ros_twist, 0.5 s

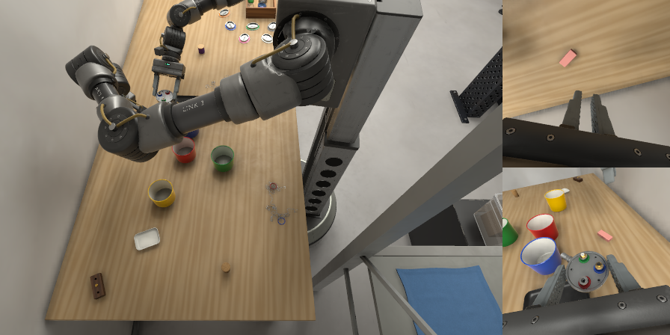R 540 -22 896, 4 85 -53, 99 2 10, 64. L 617 170 950, 29 -3 -96, 38 92 9, 16. Base. Camera 96 702 1724, 8 -49 -87, -99 -16 1

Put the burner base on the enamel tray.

right_twist: {linear: {x: -0.112, y: -0.067, z: -0.009}, angular: {x: -0.09, y: 0.15, z: 0.62}}
right_gripper: {position: 0.054}
left_twist: {linear: {x: 0.000, y: 0.000, z: 0.000}, angular: {x: 0.00, y: 0.00, z: 0.00}}
left_gripper: {position: 0.016}
cmd_vel: {linear: {x: 0.000, y: 0.000}, angular: {z: 0.000}}
